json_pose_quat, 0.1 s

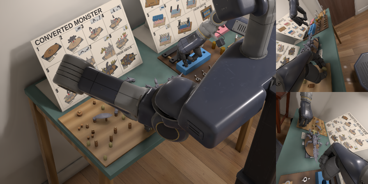R 427 -228 115, -1 0 -100, 50 86 0, 0, tips 21 44 80, 18 47 124, 6 43 74, -10 40 66, -22 39 59. L 343 41 28, -1 1 -100, -40 92 2, 16, tips 15 -31 124, 24 -62 125, 6 -62 125, -10 -40 66, -21 -39 59. Base. Camera -402 787 1345, 50 -46 -73, -66 -75 1
{"right": {"position": [0.427, -0.228, 0.115], "rotation": [0.002, -0.260, -0.966, 0.001], "gripper": 0.000, "thumb": [0.021, 0.044, 0.080], "index": [0.018, 0.047, 0.124], "middle": [0.006, 0.043, 0.074], "ring": [-0.010, 0.040, 0.066], "little": [-0.022, 0.039, 0.059]}, "left": {"position": [0.343, 0.041, 0.028], "rotation": [0.005, 0.205, -0.979, -0.007], "gripper": 0.016, "thumb": [0.015, -0.031, 0.124], "index": [0.024, -0.062, 0.125], "middle": [0.006, -0.062, 0.125], "ring": [-0.010, -0.040, 0.066], "little": [-0.021, -0.039, 0.059]}, "base": [0.000, 0.000, 0.000]}

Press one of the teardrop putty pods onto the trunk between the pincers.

{"right": {"thumb": [0.021, 0.044, 0.081], "index": [0.018, 0.047, 0.125], "little": [-0.022, 0.039, 0.060]}, "left": {"gripper": 0.012, "thumb": [0.015, -0.034, 0.124], "index": [0.024, -0.059, 0.125], "middle": [0.006, -0.058, 0.125], "ring": [-0.010, -0.040, 0.067]}}
